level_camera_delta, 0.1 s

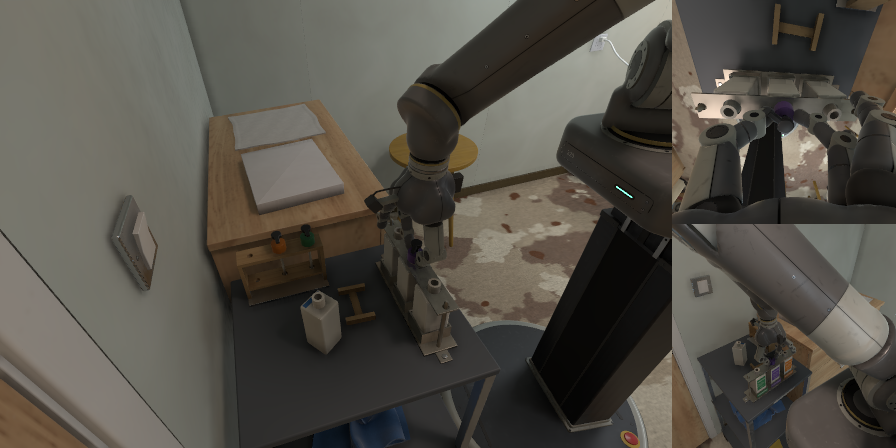R 117 461 495, -2 100 7, -28 -7 96, 23, tips 0 -24 176, 30 94 176, 0 22 177, -30 99 175. Base. Camera 1461, -4 62 78, 100 7 0

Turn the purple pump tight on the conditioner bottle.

R501499500500500500487i500500500r500500500 B500500500
